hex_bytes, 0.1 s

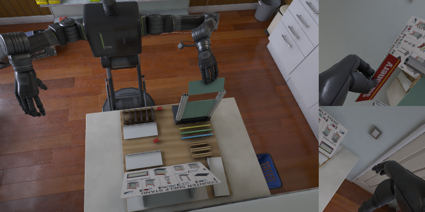R -422 702 400, 0 100 0, 15 0 -99, 96, tips 15 -12 123, 21 106 124, 4 106 125, -13 107 122, -28 104 102. L 253 763 554, 31 79 -53, 14 51 85, 0, tips 16 -40 124, 21 -54 126, 5 -51 126, -13 -47 122, -28 -49 109. Base. Camera 1981, 4 88 48, 100 -4 0

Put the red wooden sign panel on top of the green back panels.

80080080080080080000080080080080080080080080080080080080080080080080B81880F811809805FFF800800800800800800800800800800800800800800800800800800
